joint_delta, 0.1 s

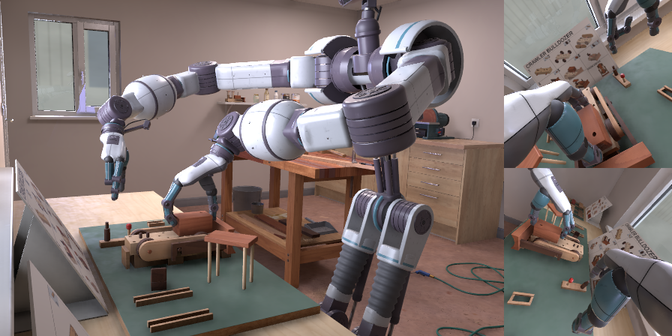R joints 99 49 -104 81 122 -47 -54, 757 -235 162, -1 1 -100, 34 94 1, 66, tips 22 -1 154, 22 115 155, 8 55 93. L joints 83 34 -94 117 33 -82 88, 612 1 127, 0 1 -100, -100 0 0, 90, tips 21 -2 153, 34 -113 154, 9 -113 154. Torso joints 547. Base. Camera 1010 1079 437, -46 -87 -15, -89 46 3

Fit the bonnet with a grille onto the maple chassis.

R541488412561398635728487t500509500i500489500m500500501 L500500500501499500500501t500501500i500499500m500499500 B500500500
